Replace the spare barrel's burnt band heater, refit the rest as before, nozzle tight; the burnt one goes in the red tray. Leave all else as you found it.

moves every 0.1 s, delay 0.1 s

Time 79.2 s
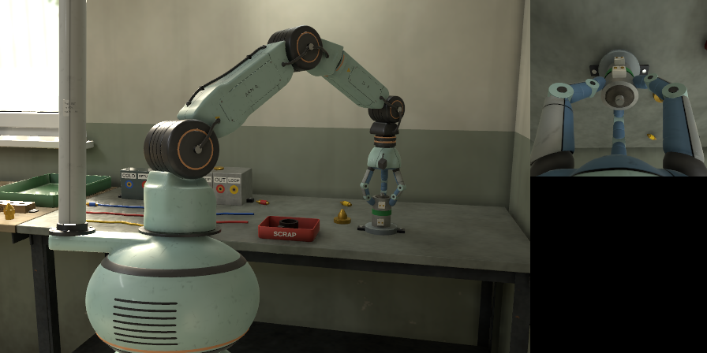C510 R582583627500600500428500570045t500471645i527515646m473516646e518484581

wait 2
Rt500512496i481491493m518490493
R500499500t500501500i499500500m501500500
Rt500498500i502501500m498501500
R500497500t500496500i503501500m497502500
R499488501t500489500i508505500m492505500
R497477503500499500500t500476501i520512500m480511500
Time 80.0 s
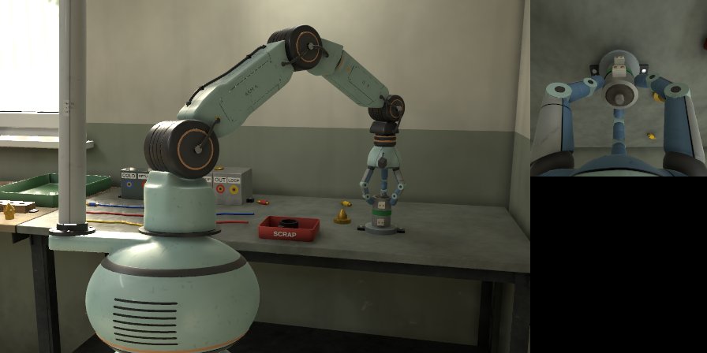C510 R582582627500600500428500570053t500467646i531517646m470518646e518484581

R491472509500494500500t500480501i517510500m483510500
R484475516500489500500i511506500m489506500
R479485521500485500500i503502500
R476495523500483500500
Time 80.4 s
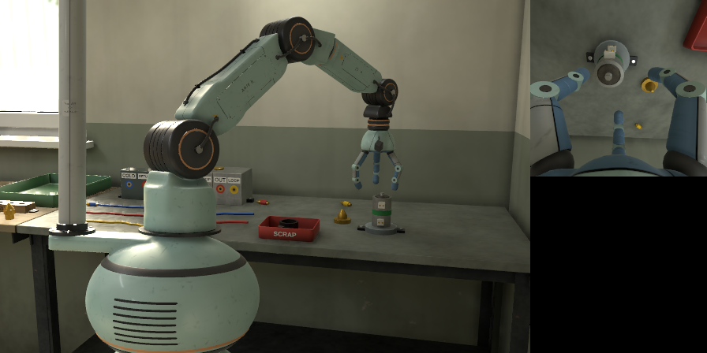C510 R577571632500600500421500561093t500445647i548527647m453527647e514479581

R476500524500483500500
R476503524500483500500
R475510525500482500500
R476517524500482500500
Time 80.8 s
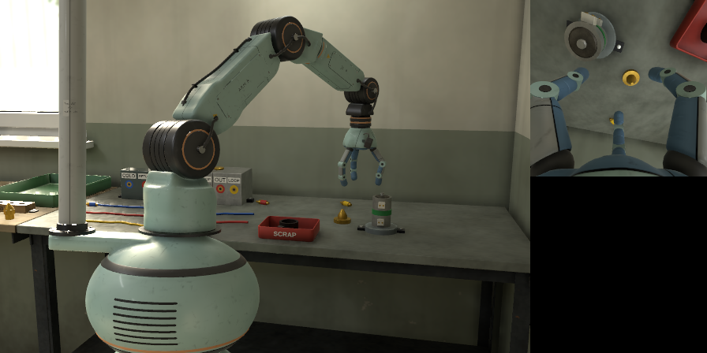C510 R565573644500600500406500535094t500445647i548527647m453528647e508479586

R480528520500485501500
R485535515500489500500
R491533508500494500500
R496525503501498500500
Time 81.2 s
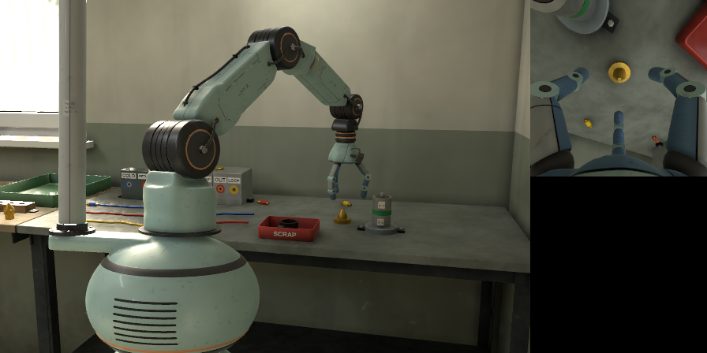C510 R558586651500600499402500517094t500445647i548528647m453528647e507485592

R499513501
R500504500
hold
hold
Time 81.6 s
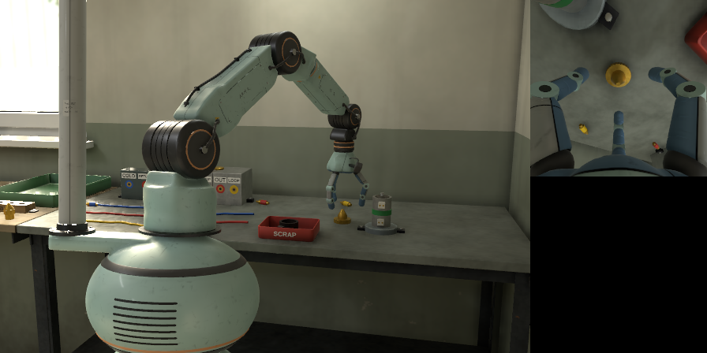C510 R558590651500600500401500517094t500445647i548528647m453528647e507486593

R500510500t500506500i495497500m505497500
R500520500t500512500i490494500m510494500
R501524500t500512500i490494500m510494500
R501522500t500512500i490494500m510494500
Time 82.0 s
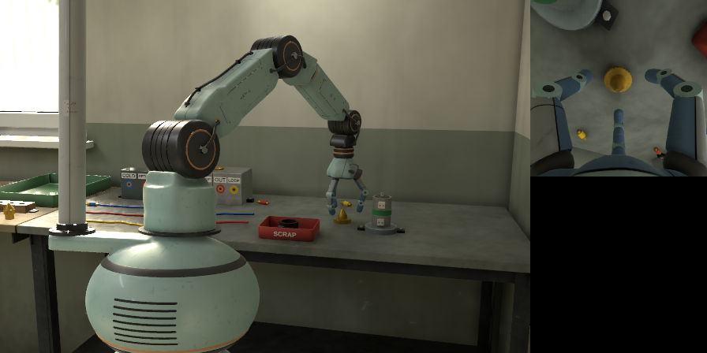C510 R558595651500600500401500517079t500453647i542524647m459524647e508488594

R500517500t500512500i490494500m510494500
R500511500t500512500i489494500m511494500
R500505500t500513500i489494500m511494500
Rt500506500i489494500m511494500
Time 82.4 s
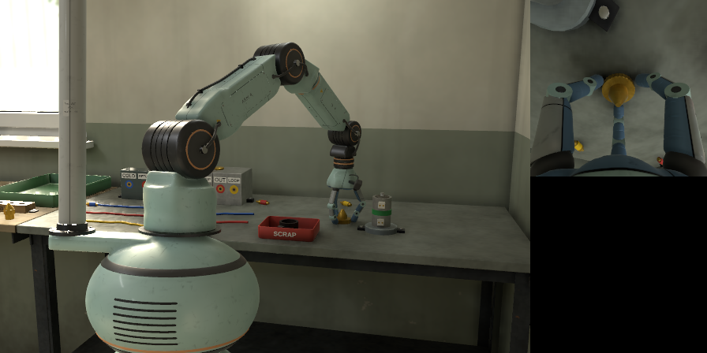C510 R558602651500600500401500517047t500470647i528516647m472516647e509492596

Rt500500499i495497500m505497500
Rt500508497i492495497m508495496
Rt500520492i480488489m521488489
R500498501t500529486i468482480m532482480
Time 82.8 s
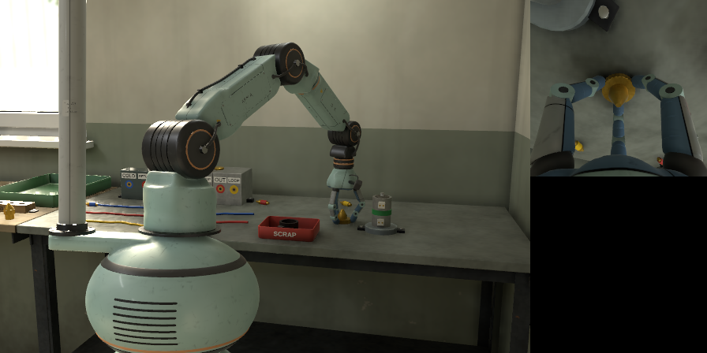C510 R558602651500600500401500517043t500471647i526514647m474515647e509492596

R500484501500499500500t500530485i466480478m535480478
R500467500500498500500m534480477
R502453498500496500500
R504448496500494500500
